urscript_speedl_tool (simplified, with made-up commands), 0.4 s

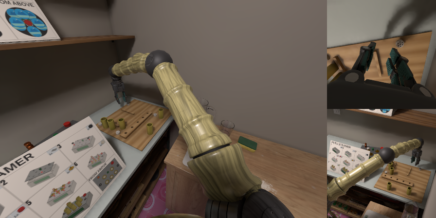R -342 483 840, 0 100 -1, 81 1 58, 40. Base. Camera 573, 0 56 83, 100 0 0

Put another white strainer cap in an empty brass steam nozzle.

speedl(in_tool([0.065, 0.123, 0.069, 0.00, 0.00, -0.05]), a=5)
rq_move(163)
set_base([0.000, 0.000, 0.000])
